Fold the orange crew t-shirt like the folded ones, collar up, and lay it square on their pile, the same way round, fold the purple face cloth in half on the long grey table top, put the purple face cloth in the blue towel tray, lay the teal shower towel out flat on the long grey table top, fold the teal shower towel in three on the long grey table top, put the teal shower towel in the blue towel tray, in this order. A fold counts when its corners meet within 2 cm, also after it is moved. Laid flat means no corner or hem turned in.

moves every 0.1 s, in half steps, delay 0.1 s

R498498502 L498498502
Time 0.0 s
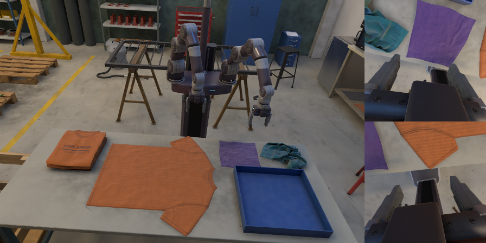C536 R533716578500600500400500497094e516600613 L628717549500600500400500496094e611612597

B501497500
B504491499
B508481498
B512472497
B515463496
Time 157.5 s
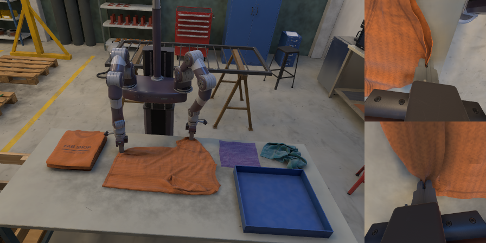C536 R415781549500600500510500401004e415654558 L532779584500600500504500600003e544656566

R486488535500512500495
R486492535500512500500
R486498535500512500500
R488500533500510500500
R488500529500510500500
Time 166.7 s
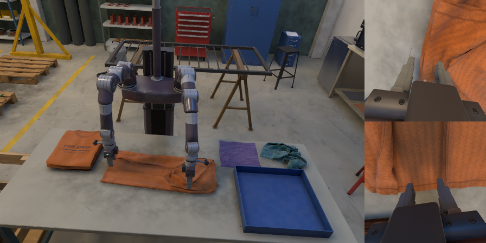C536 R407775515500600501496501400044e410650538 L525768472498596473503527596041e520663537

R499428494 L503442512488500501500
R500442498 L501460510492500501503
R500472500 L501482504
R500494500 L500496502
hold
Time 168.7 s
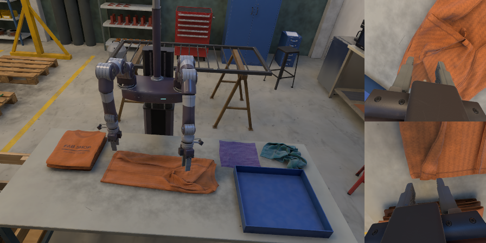C536 R409765540500600500496500400044e410637543 L519752489499596472465526590044e517639544

R504516535 L477494554511468507500
R503514529 L475494553509468507500
R503514523 L475496553509468505500
R503516523 L475496553509468505500
R502518520 L473496555509468505500
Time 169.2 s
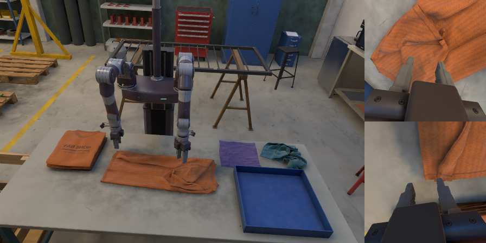C536 R410770549500600500496500400044e409643541 L512751504501598481436515575044e511632548

R502516518 L470498561511468505500
R502518516 L468498565511470505500
R503518512 L465498570511472505500
R501518506 L463498574509474505500
R501518504 L460500580510478503500
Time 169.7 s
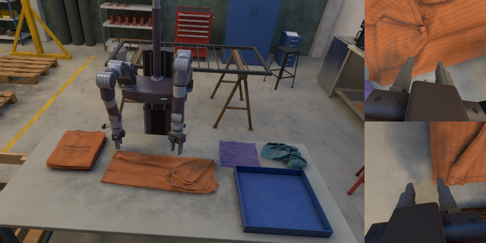C536 R411775553500600500496500400044e409649540 L503750521500600490417506555044e505628553

R500518502 L458500579512484503500
R500514500 L461502572512488501500
R500510500 L466504560508492499500
R500506500 L477504543506496499500
Re495508489 L487502527
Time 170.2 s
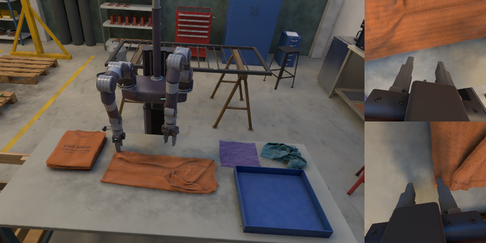C536 R410779553500600500496500400044e409653539 L493751539501600498410501544044e497626558

R502500500 L494502515
hold
hold
hold
R500498498
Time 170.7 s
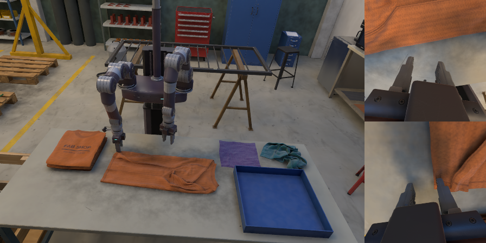C536 R411780553500600500496500400044e409653539 L492752542500600499410501544044e496627558

R499498490
R499498478
R500498468
R499498460
R500498454
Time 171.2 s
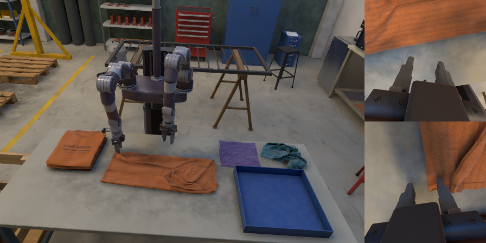C536 R410780547500600500496500400044e410652539 L492752542500600499410501544044e496627558

R500498452
R500496452
R500496452
R500498452
R500498452
